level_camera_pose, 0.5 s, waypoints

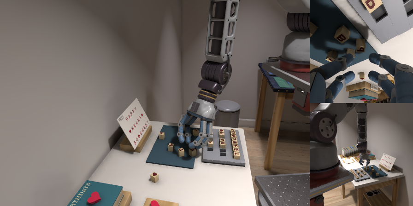R 96 423 624, -38 87 -32, 63 0 -78, 26, tips 19 -21 147, 18 21 146, -18 20 146, -18 -21 146. Base. Camera 491, -2 40 92, 100 6 0
R524606406462587468563500422026t500500500i500500500m500500500r500500500 B500500500

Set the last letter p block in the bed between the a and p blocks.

R524613406461587469562500422026
